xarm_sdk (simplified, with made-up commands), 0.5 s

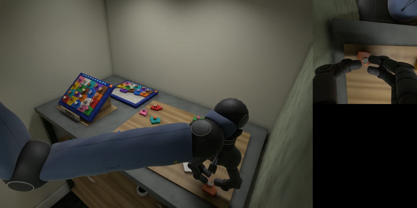R 370 -768 47, 0 0 -100, 36 93 0, 13, tips 0 -19 158, 15 17 160, -15 17 160. Base. Camera -20 -671 563, 82 18 -54, 23 -97 2
arm.set_servo_cartesian([369.6, -768.3, 46.9, -179.9, 0.1, 158.6])
arm.set_gripper_position(75)
arm.move_thumb(0.0, -18.7, 158.3)
arm.move_index(15.2, 17.3, 160.0)
arm.move_middle(-15.2, 17.1, 159.8)
base.move(0.0, 0.0, 0.0)

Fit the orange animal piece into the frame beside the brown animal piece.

arm.set_servo_cartesian([370.1, -767.8, 35.1, -180.0, 0.0, 159.1])
arm.set_gripper_position(108)
arm.move_thumb(0.0, -21.7, 158.3)
arm.move_index(15.2, 20.3, 160.0)
arm.move_middle(-15.2, 20.1, 159.8)
